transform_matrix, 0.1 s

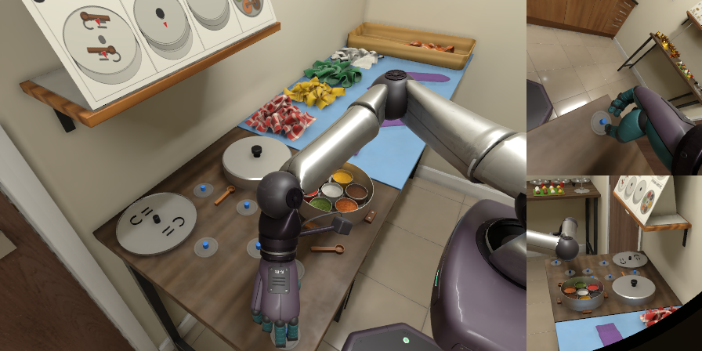R 341 237 898, 0 0 -100, -52 86 0, 22, tips 15 29 125, 23 65 125, 7 65 125, -10 40 66, -21 39 60. Base. Camera 226 444 1465, 44 -60 -67, -82 -57 -3
matrix: -0.856 -0.517 -0.001 0.341 -0.517 0.856 -0.004 0.237 0.003 -0.003 -1.000 0.898; gripper: 0.022; thumb: 0.015 0.029 0.125; index: 0.023 0.065 0.125; middle: 0.007 0.065 0.125; ring: -0.010 0.040 0.066; little: -0.021 0.039 0.060
base: 0.000 0.000 0.000

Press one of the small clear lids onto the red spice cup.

matrix: -0.856 -0.518 -0.001 0.341 -0.518 0.856 -0.006 0.238 0.004 -0.004 -1.000 0.884; thumb: 0.015 0.028 0.125; index: 0.024 0.065 0.125; ring: -0.011 0.040 0.066
